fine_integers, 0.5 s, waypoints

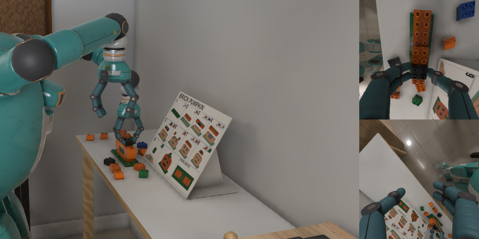R 338 -307 326, 1 1 -100, -92 39 -1, 56, tips 0 -37 146, 12 36 147, -12 36 147. L 429 191 88, -1 0 -100, 97 23 -1, 28, tips 0 23 145, 12 -22 147, -12 -22 146. Base. Camera 234 -1679 681, 20 94 -26, 98 -19 4
33763,-30724,32565,-17344,26053,12,5622,0,-3719,14552,1152,3614,14662,-1152,3612,14671,42883,19067,8844,-19517,-24558,123,2781,0,2258,14540,1151,-2216,14655,-1152,-2249,14617,0,0,0

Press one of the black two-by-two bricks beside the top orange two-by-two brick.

33772,-30726,32541,-17346,26058,18,5623,0,-3749,14560,1152,3623,14655,-1152,3638,14723,42895,19073,7909,-19510,-24554,127,1086,0,-676,13122,1152,90,13735,-1151,56,13696,7,7,-1
